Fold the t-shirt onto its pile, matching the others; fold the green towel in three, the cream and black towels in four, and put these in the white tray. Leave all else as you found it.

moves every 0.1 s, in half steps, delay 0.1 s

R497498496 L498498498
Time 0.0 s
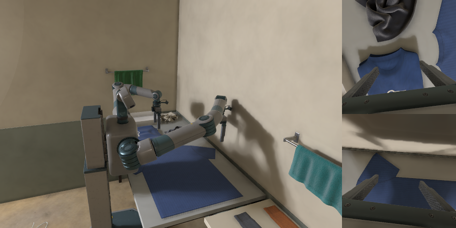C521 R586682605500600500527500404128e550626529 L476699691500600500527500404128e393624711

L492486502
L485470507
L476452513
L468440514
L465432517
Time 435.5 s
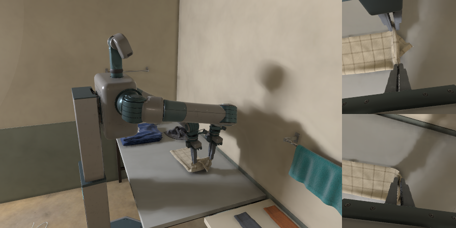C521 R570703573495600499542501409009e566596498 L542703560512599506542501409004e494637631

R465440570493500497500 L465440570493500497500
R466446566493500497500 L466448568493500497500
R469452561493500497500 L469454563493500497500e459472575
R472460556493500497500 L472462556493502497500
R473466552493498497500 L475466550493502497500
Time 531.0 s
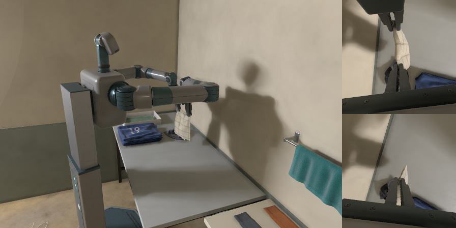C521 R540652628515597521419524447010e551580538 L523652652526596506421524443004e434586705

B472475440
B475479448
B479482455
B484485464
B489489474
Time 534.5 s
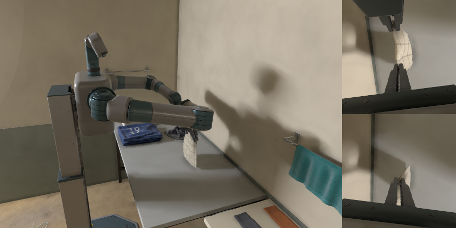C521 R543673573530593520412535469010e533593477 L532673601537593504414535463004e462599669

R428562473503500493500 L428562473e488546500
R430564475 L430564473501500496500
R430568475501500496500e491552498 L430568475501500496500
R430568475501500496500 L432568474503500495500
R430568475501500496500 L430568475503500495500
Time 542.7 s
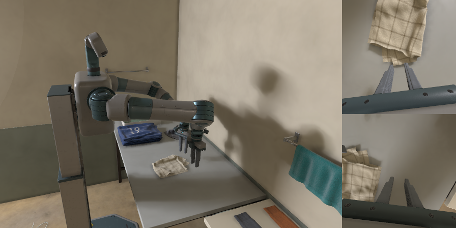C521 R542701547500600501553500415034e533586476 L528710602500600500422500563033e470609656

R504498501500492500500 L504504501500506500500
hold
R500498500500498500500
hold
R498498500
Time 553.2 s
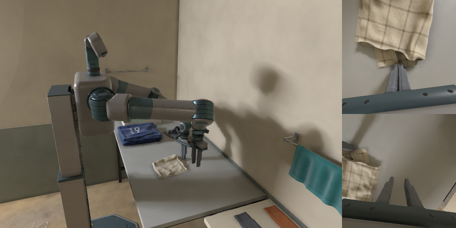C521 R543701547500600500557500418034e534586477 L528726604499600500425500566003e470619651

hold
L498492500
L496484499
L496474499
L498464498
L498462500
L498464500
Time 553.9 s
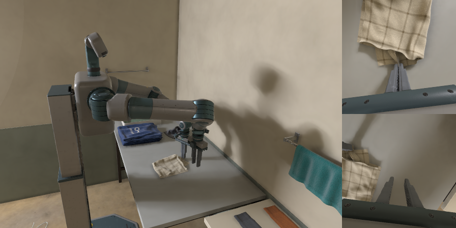C521 R543701548500600500557500418034e534586477 L528723604499600500425499566003e470617652

L498476500
hold
hold
hold
hold
R496498511 L491492506498496498500
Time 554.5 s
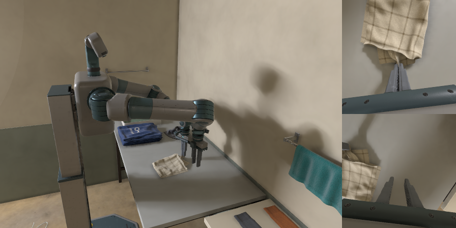C521 R543701548500600500557500418034e534586477 L528719604499600500425499566003e470615653

R494500523500498500500 L484486511496490499500
R493502536500496500500 L479480516493486497500
R490504545500494500500 L475478519493482497500
R489506551500492500500 L472476522491480498500
R488508555500492500500 L469474520489478498500
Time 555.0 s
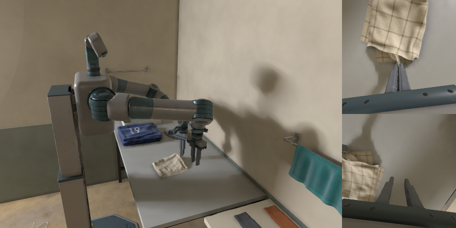C521 R542702553500600500559500419034e534587481 L525716606501600497420502560003e467613658

R485510562500492498500 L465472521489474498500
R484512566500492498500 L462470524489472498500
R481516571500490498500 L460470524487468498500e453486554
R481518573500490500500 L457470522485468499500
R478520576500488500500 L457472518485468499500
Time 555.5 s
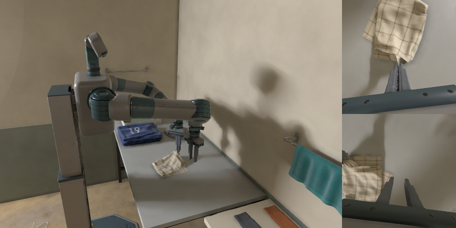C521 R540704566500600500564500423034e533590493 L518711611504599490410508543003e458611669

R478524576500490500500 L456474516485470499500
R477526572502490500500e482530579 L458478514486474501500
R478528567502490500500e481528571 L459480512486476501500
R479528561502492498500e480532567 L463482509488478500500
R480528555500492498500 L465484507488478500500
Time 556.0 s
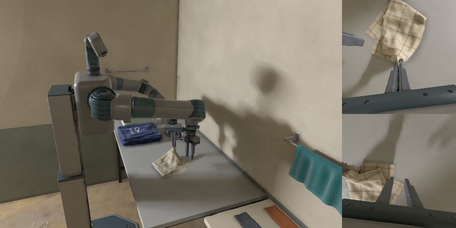C521 R536710581499600500569500428034e530596508 L510707614507598481404512524003e447609679

R483524550500492498500 L471484506490480500500
R484524544 L472488503490484502500
R487522537502494500500 L476490503492486502500
R490520531 L480492500492488502500
R492514520502496500500 L485494499
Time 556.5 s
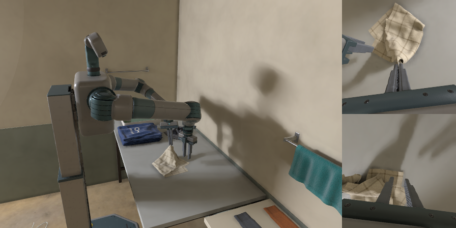C521 R532716591500600499573500431034e526603519 L504704616510596475401512510003e438610685

hold
hold
L498498498500498500500
hold
L500498498
hold
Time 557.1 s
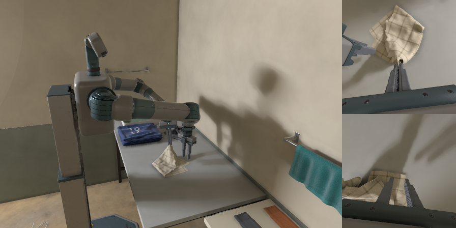C521 R532717593500600500574500432034e525604520 L504704616510596474401512508003e436610686

R500506498
R502518498
R501530496
R501538496
R503538495
R503532495
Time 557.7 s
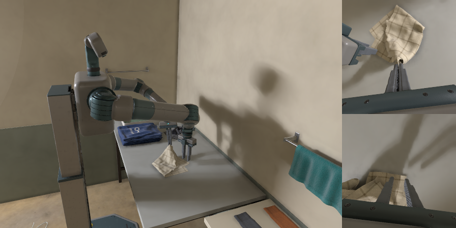C521 R532721593500600500574500432034e524607521 L504704616510596474401512508003e437610686

R501522496
hold
hold
hold
hold
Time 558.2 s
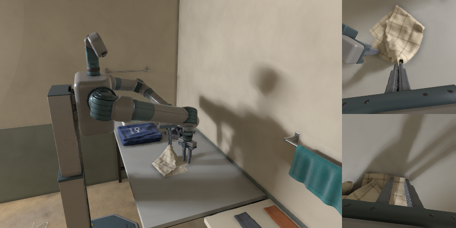C521 R533725592500600500574500432034e523610522 L504704616510596474401512508003e437610686

hold
R498500498
R498502498
R498504498
R500506498
R499506496
R499506496
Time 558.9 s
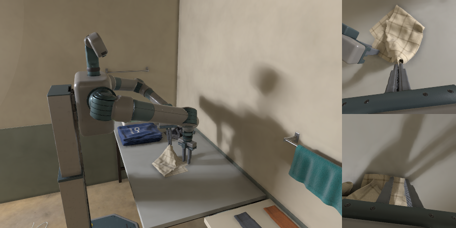C521 R533726592500600500574500432034e523611522 L504704616510596474401512508003e437610686

R497504496
R497504496500500500492
hold
hold
hold
R497504496500500500494
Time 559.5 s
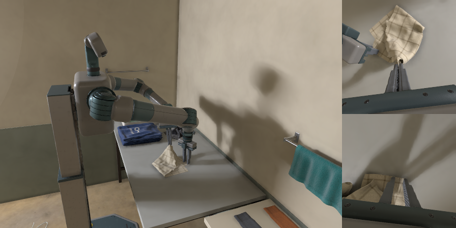C521 R533727592500600500573500432026e523612522 L504704616510596474401512508003e437610686

hold
hold
hold
R499502496500500500493
hold
hold
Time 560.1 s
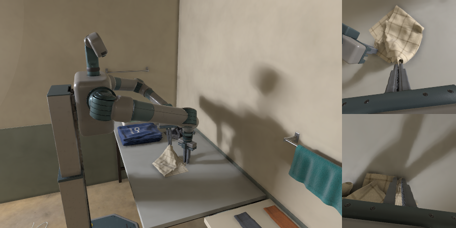C521 R533727593500600500573500432014e523612522 L504704616510596474401512508003e437610686

R497504496
R497504496500500500495
hold
R497502496
hold
R497504496500500500495
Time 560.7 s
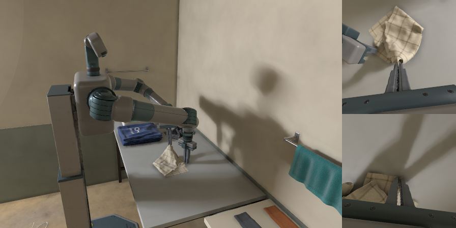C521 R533727593500600500573500432008e523612522 L504704616510596474401512508003e437610686

hold
hold
R499502496
hold
hold
R497504496
hold
hold
R497502496
hold
hold
R499504496
hold
hold
R497502496
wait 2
R497504496
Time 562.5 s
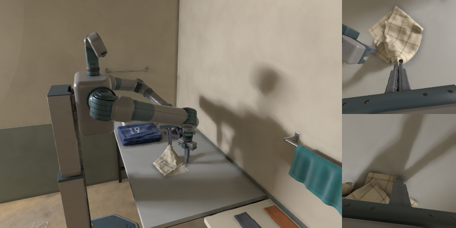C521 R533727593500600500573500432000e523612522 L504704616510596474401512508003e437610686

hold
hold
R499502496
hold
hold
R497504496
hold
hold
R497502496
hold
hold
R499504496
hold
hold
R497502496
hold
hold
R497504496
hold
hold
R499502496
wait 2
R497504496
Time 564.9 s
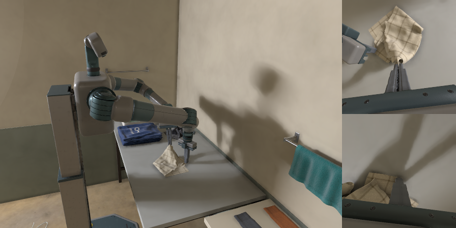C521 R533727593500600500573500432000e523612522 L504704616510596474401512508003e437610686

hold
hold
hold
R497502496
hold
hold
R499504496
hold
hold
R497502496
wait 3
R499492496500500500510
R497488496500500500530
R496486499
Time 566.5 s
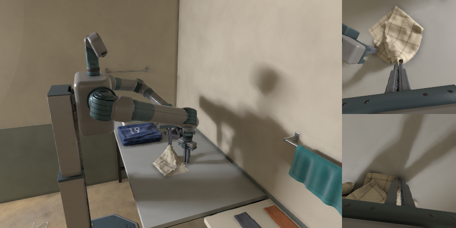C521 R533727592500600500573500432024e523612522 L504704616510596474401512508003e437610686

R494488501500500500514
R492490502
R493494503
hold
hold
